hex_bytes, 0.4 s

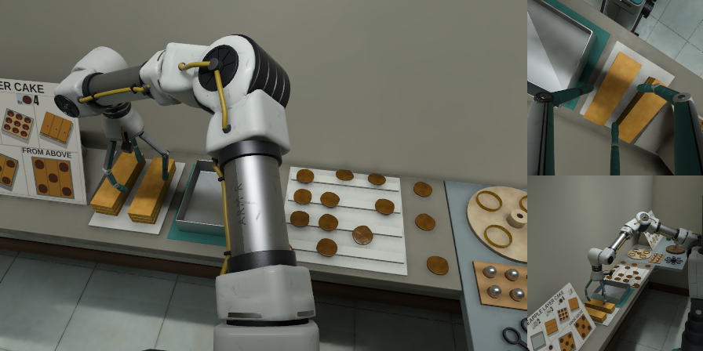R -306 724 614, 1 100 0, -99 1 16, 96, tips 0 -54 200, 48 28 200, -47 27 200. Base. Camera 1610, -1 77 64, 100 2 0

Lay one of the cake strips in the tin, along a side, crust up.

7FE80088C8008008007F88008158007DE7F08008237F4800800800800
